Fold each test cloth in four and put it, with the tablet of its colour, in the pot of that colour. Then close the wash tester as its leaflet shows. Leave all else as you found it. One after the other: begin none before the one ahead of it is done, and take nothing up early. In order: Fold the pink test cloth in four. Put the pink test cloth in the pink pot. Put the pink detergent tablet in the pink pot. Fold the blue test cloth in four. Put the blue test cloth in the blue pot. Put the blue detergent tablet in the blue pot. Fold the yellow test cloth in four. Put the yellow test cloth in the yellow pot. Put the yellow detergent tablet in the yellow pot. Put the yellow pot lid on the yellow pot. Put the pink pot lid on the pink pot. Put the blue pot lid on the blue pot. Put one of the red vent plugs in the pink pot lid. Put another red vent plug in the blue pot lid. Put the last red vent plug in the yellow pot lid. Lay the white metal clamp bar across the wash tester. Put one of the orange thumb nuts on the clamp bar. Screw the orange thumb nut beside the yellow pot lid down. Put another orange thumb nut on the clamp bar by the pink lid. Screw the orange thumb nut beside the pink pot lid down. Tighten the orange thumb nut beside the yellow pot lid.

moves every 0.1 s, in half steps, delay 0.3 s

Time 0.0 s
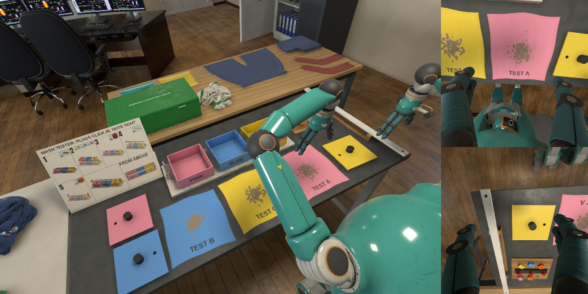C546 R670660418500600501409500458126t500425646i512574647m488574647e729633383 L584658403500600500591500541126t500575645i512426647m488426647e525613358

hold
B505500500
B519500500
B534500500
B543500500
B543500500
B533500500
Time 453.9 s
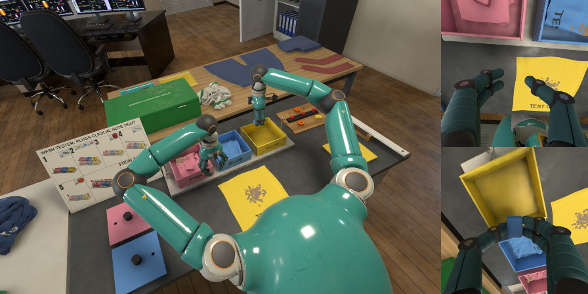C546 R532667453500600500512500401022t500481645i512520646m488519646e599628425 L484675392500600500591500542034t500526646i512475647m488475647e428626343

R439518475
R439520475
R437524477
R435530475e444508493
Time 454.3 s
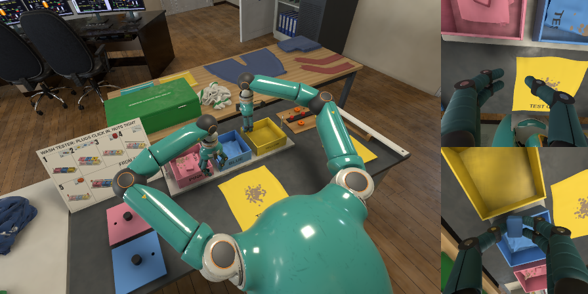C546 R518671447500600500512500401022t500481645i512520646m488519646e588629426 L484675392500600500591500542034t500526646i512475647m488475647e428626343

R435536475e444510491
R445540479e454512492
R459546484e466520496
R474550491
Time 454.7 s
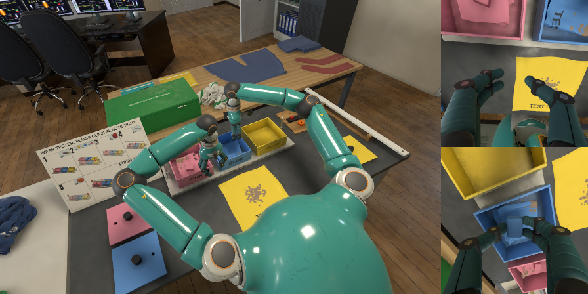C546 R504677442500600500512500401022t500481645i512520646m488519646e576632424 L484675392500600500591500542034t500526646i512475647m488475647e428626343

R488556495 L502500500
R496558498
R498552498
R500540498
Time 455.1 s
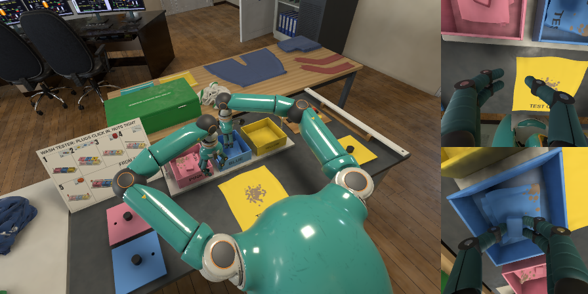C546 R498688440500600500512500401022t500481645i512520646m488519646e571637424 L484675392500600500591500542034t500526646i512475647m488475647e428626343

R500526500
R500512502
hold
hold
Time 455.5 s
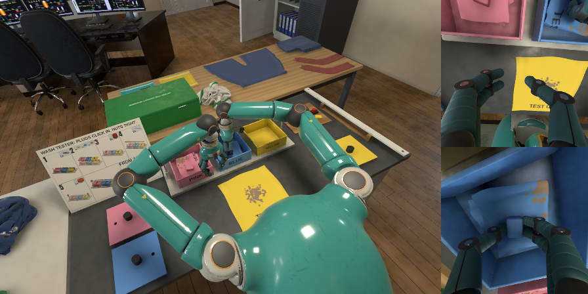C546 R498697439500600500512500401022t500481645i512520646m488519646e571642425 L484675392500600500591500542034t500526646i512475647m488475647e428626343

hold
Rt500506498i500495499m500495499
Rt500499500i500499500m500500499
Rt500496501i500503501m500503501
Rt500495500i500503500m500504500
Rt500496500i500503500
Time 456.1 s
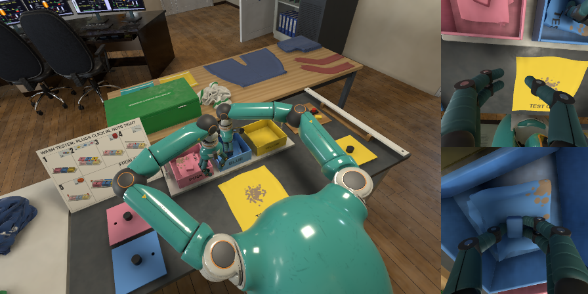C546 R497698440500600500512500401023t500480645i512520646m488520646e571642425 L484675392500600500591500542034t500526646i512475647m488475647e428626343

Rt500495500i500504500m500504500
Rm500504500
hold
Rm500501500
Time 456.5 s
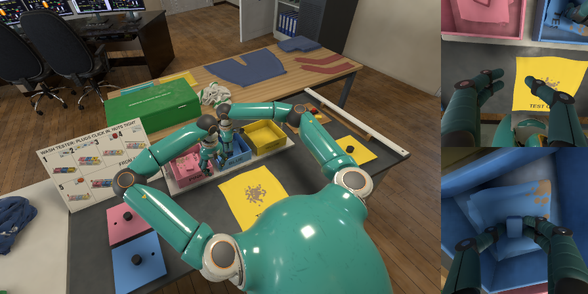C546 R497698440500600500512500401032t500475645i512523647m488523646e571642425 L484675392500600500591500542034t500526646i512475647m488475647e428626343

R500498500i500502500m500501500
R500492500t500499500
R500486500
R500484500
R500484500i500499500m500499500
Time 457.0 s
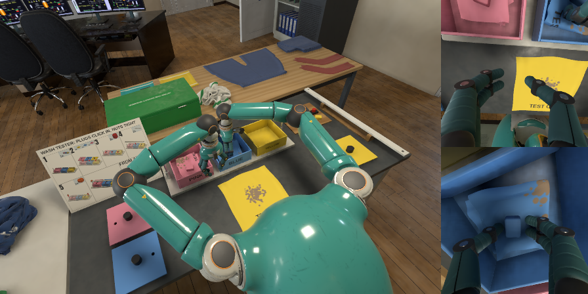C546 R498697440500600500512500401037t500473645i512526647m488526646e571642425 L484675392500600500591500542034t500526646i512475647m488475647e428626343

R500474500t500501500m500499500
R502462498t500500501e498472494
R504454496500504500500t500504499i500497499m500497499e500470494
R506452496500510500500t500501500i500499500m500500501e502472494
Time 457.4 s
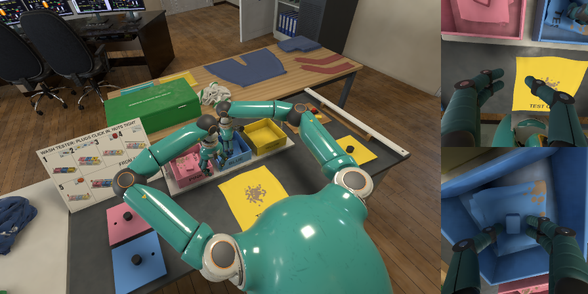C546 R498694440500600500512500401038t500472645i512527647m488526646e571640425 L484675392500600500591500542034t500526646i512475647m488475647e428626343

R512452493500516500500m500500501e510474496
R521454489500520498500m500501500
R525456487500520500500
R523466485500516500500
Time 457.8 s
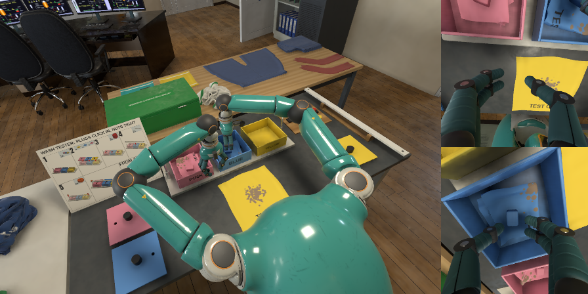C546 R499684439500600500507500400034t500474645i512525646m488525647e572634424 L484675392500600500591500542034t500526646i512475647m488475647e428626343

R519476489500512500500
R510486492500508500500
R506494498
hold
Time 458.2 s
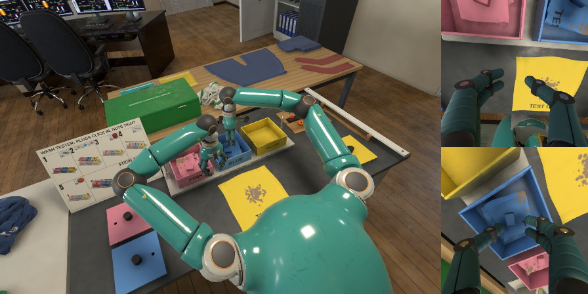C546 R504675436500600500494500400035t500474645i512525647m488525646e577629424 L484675392500600500591500542034t500526646i512475647m488475647e428626343

hold
hold
hold
hold
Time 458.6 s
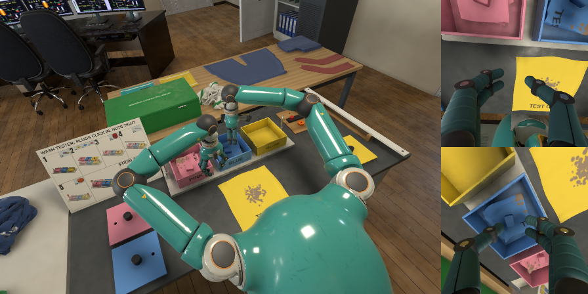C546 R505674435500600500491500400035t500474645i512525647m488526646e578629424 L484675392500600500591500542034t500526646i512475647m488475647e428626343

B500498500
B499493500
B498486500
B498481500
B498476500
B497472500
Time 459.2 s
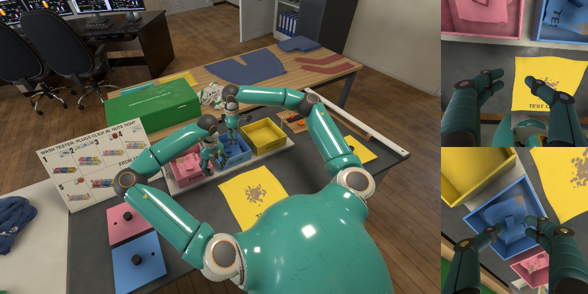C546 R507674436500600500491500400035t500474645i512525647m488526646e581629425 L486675393500600500591500542034t500526646i512475647m488475647e431626344

R500500500 B497469500
B496467500
B496465500
B496464500
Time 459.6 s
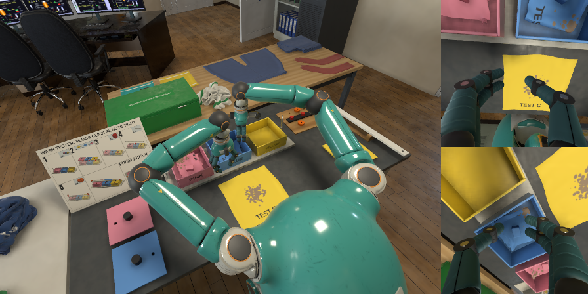C546 R519674440500600500491500400035t500474645i512525647m488526646e592629429 L498675397500600500591500542034t500526646i512475647m488475647e442626348

B497465500
B497466500
B497467500
B497470500
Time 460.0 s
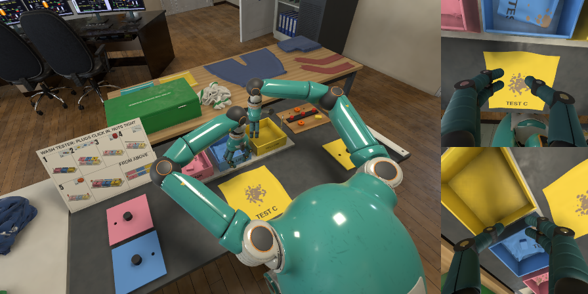C546 R534674445499600500491500400035t500474645i512525647m488526646e607629434 L513675402500600500591500542034t500526646i512475647m488475647e457626353

B497473500
B497477500
B498482500
B499488500
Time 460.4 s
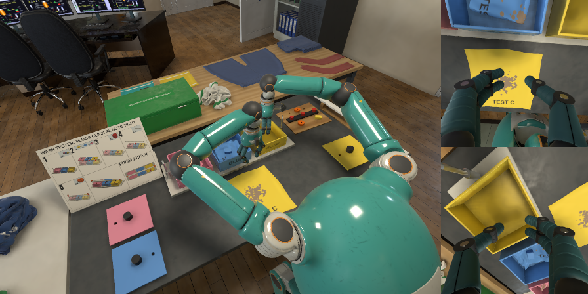C546 R546674450499600500491500400035t500474645i512525647m488526646e619629438 L526675407500600500591500542034t500526646i512475647m488475647e470626358

B499493500
hold
hold
hold
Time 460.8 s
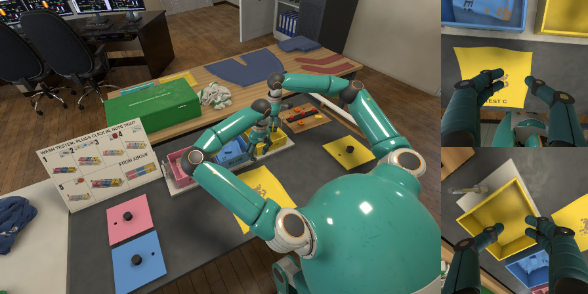C546 R552674452499600500491500400035t500474645i512525647m488526646e625629440 L531675409500600500591500542034t500526646i512475647m488475647e475626360

hold
hold
R502500492500502500500 L500502500
R503500484500506500500 L496504500i500501500
